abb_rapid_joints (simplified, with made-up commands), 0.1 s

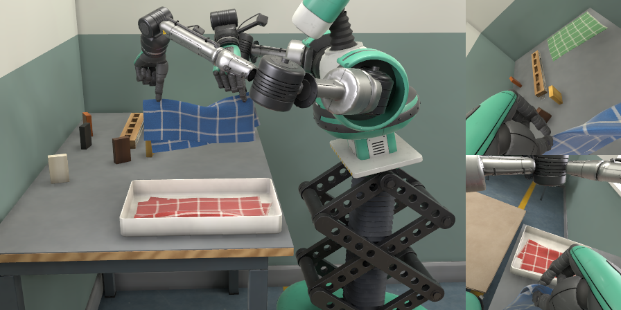R joints 108 27 -69 109 110 -72 12, 365 90 1025, -26 5 -96, 21 98 0, 0, tips 15 38 124, 17 54 124, 7 45 63, -10 43 56, -22 42 51. L joints 116 38 -81 78 117 -77 -36, 583 87 1030, 2 0 -100, -20 98 -1, 0, tips 14 -40 124, 16 -54 125, 6 -45 63, -10 -43 55, -22 -42 51. Torso joints 156. Base. Camera 484 1481 1352, -6 -94 -33, -100 7 0
T_ROB_R: MoveAbsJ [107.6,26.6,-69.1,108.9,109.6,-71.5,12.1], v10, fine, tool0;
T_ROB_R: g_MoveTo 0.0;
T_ROB_R: Set_thumb [15.4,38.3,124.0];
T_ROB_R: Set_index [16.7,53.6,124.2];
T_ROB_R: Set_middle [6.9,44.7,62.6];
T_ROB_R: Set_ring [-10.1,43.4,55.6];
T_ROB_R: Set_little [-21.8,42.1,51.0];
T_ROB_L: MoveAbsJ [116.1,37.7,-80.9,77.6,117.5,-77.2,-36.4], v10, fine, tool0;
T_ROB_L: g_MoveTo 0.0;
T_ROB_L: Set_thumb [14.3,-40.1,123.7];
T_ROB_L: Set_index [16.4,-54.0,124.8];
T_ROB_L: Set_middle [6.2,-44.7,62.5];
T_ROB_L: Set_ring [-10.1,-43.0,55.5];
T_ROB_L: Set_little [-22.0,-42.1,51.0];
Set_torso [156.0];
Set_base [0.0,0.0,0.0];

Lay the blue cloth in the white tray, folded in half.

T_ROB_R: MoveAbsJ [109.5,16.8,-72.1,101.3,105.8,-67.7,13.9], v400, fine, tool0;
T_ROB_R: Set_thumb [16.4,45.6,121.8];
T_ROB_R: Set_index [17.7,47.7,122.0];
T_ROB_R: Set_middle [6.9,44.6,62.9];
T_ROB_R: Set_ring [-10.0,43.1,55.5];
T_ROB_R: Set_little [-21.2,41.3,51.7];
T_ROB_L: MoveAbsJ [115.7,43.6,-80.2,76.6,118.6,-80.8,-42.6], v400, fine, tool0;
T_ROB_L: Set_thumb [15.5,-47.8,121.1];
T_ROB_L: Set_index [17.2,-47.3,122.9];
T_ROB_L: Set_middle [6.1,-44.8,62.4];
T_ROB_L: Set_ring [-10.6,-42.8,55.6];
T_ROB_L: Set_little [-21.3,-41.2,51.7];
Set_base [0.1,-0.1,0.0];
